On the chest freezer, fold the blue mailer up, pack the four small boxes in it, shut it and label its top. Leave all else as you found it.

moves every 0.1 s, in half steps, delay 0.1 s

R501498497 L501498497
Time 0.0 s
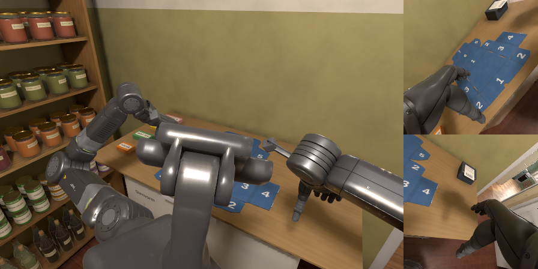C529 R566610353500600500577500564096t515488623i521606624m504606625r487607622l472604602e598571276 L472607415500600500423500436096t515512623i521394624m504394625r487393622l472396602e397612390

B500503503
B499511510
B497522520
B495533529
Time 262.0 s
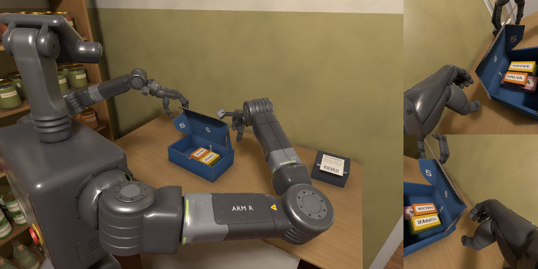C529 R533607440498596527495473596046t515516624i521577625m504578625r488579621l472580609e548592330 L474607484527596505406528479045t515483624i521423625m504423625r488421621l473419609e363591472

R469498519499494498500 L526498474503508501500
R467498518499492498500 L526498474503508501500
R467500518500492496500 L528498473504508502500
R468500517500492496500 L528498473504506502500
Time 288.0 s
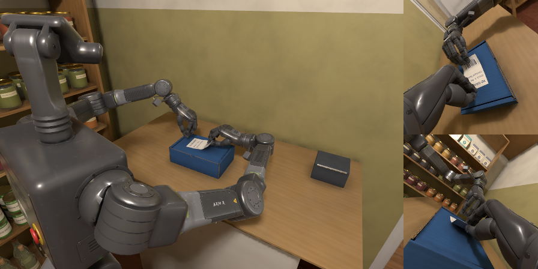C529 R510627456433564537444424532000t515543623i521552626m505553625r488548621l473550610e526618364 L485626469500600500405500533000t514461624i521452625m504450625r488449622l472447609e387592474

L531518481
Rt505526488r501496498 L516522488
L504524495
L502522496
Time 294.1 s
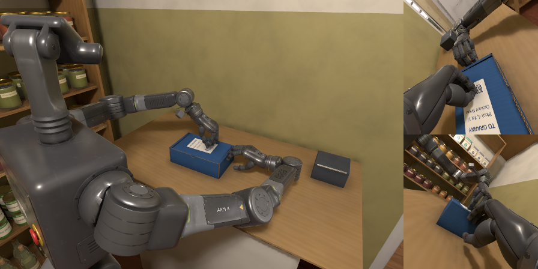C529 R531641439434564538444424532031t515523624i521570626m504570625r488571621l472572610e531618358 L507631457501600501405500533000t512456622i522453624m503451624r488449622l472447609e409594470

L529510479t504487495i499505498
L519510486t504485495i498506497m501503499
Lt504484494i498507497
Lt504483494m500503499
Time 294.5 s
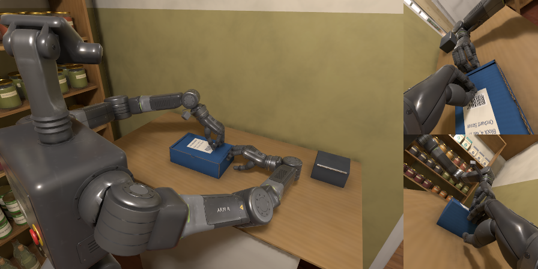C529 R531641439434565538444424532031t515523624i521570626m504570625r488571621l472572610e531618358 L512631454501600501405500533000t513456622i522452624m504452624r488449622l472447609e414594468

Lt505482493i499510496m500504498
L499510498t505482492m500505498
R505492492t500495500i500506500m500507501r500505500l500506499 L499502498t505486494i499507497m501502499r500497500l500498500
R515480479t500490500i500511500m501513500r500510500l500511499 L499490498t503504500i500492501m500489502r500491501l497488502
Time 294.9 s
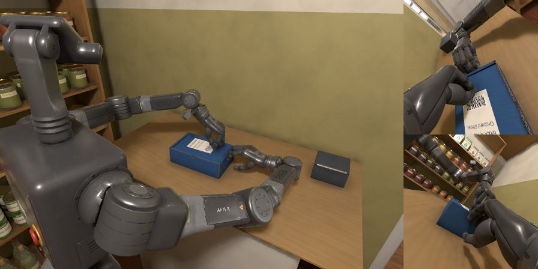C529 R531641439434565538444424532032t515523624i521570626m504570625r488571621l472572610e531618358 L513631453501600501405500533000t512454623i521451625m504451624r488449622l472447609e414594468

R519462467m501514500 L494470499t503522502i501478502m500479502r499474501l499476501
R515444455m500506500e526502444 L488448500t503530503i501469501m500476501r500473500l501476500
R503430451m500499500e527502434 L467440504t501528502i500477500m500484500l502483498
R496422448 L438448510t500516500i499488498m500488499l502491498
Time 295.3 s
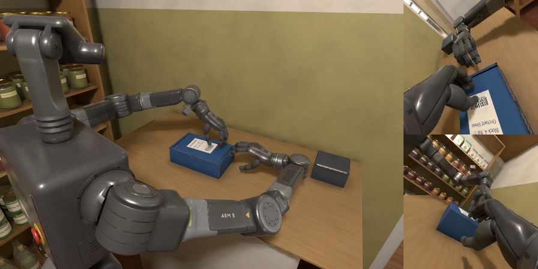C529 R535633433434565538444424533053t515514624i521580626m504583626r488580621l472583609e534618351 L512625454500600501406500533034t515476625i522426627m504429626r487424622l471423610e414592469

R494420452 L411464516m500493499
R495420454 L392474523e404492524
R495426458 L382480526i500499500e392494520
R497442464 L379480526500502500500e388494513
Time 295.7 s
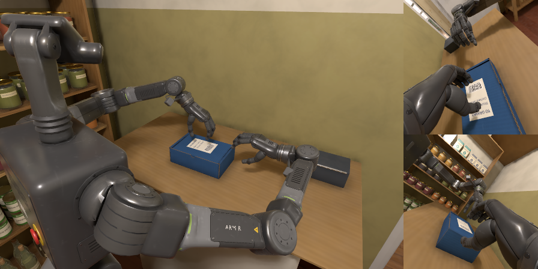C529 R534618423434565538444424533052t515513624i521580626m504581626r488580621l472583609e539618339 L495618457501600501405500533052t515487625i521420625m504420625r488419622l473417609e400589473

R497462476 L378480524
L378480524
L379480526
L381480525
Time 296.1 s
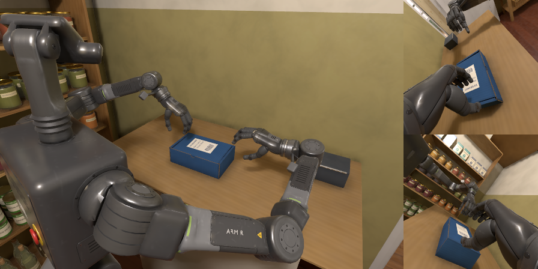C529 R534611419434565538444424533052t515513624i521580626m504581626r488580621l472583609e541617334 L471615462501600501406501533052t515487625i521419625m504419625r488419622l473417609e377588475

L392480523
R499498498 L414486516
L445490511
L476494503
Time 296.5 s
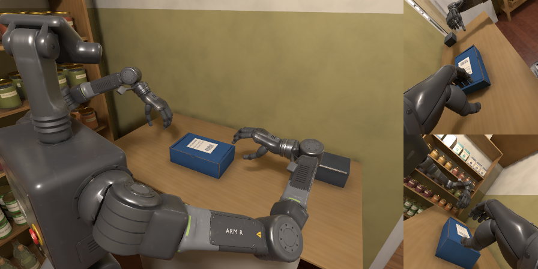C529 R534611419434565538444424533052t515513624i521580626m504581626r488580621l472583609e540617334 L452612466501600501406501533052t515487625i521419625m504419625r488419622l473417609e358587471

hold
hold
L499498498
hold
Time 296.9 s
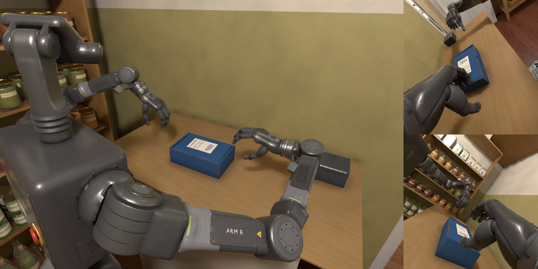C529 R534612420434565538444424533052t515513624i521580626m504581626r488580621l472583609e540617335 L450611467501600501406500533052t515487625i521419625m504419625r488419622l473417609e355587470

hold
hold
hold
hold
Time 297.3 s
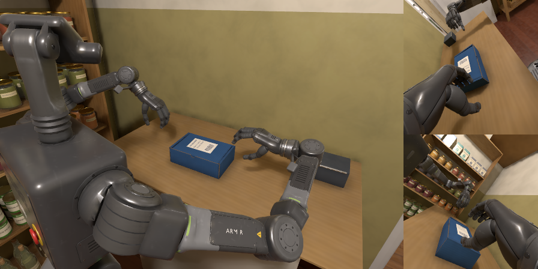C529 R534611419434565538444424533052t515513624i521580626m504581626r488580621l472583609e540617334 L450611467501600501406500533052t515487625i521419625m504419625r488419622l473417609e355587470

hold
hold
hold
hold
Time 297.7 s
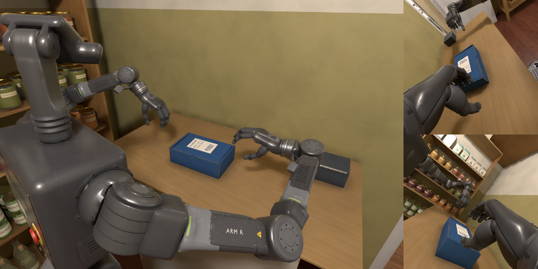C529 R534611419434565538444424533052t515513624i521580626m504581626r488580621l472583609e540617334 L450611467501600501406500533052t515487625i521419625m504419625r488419622l473417609e355587470

done
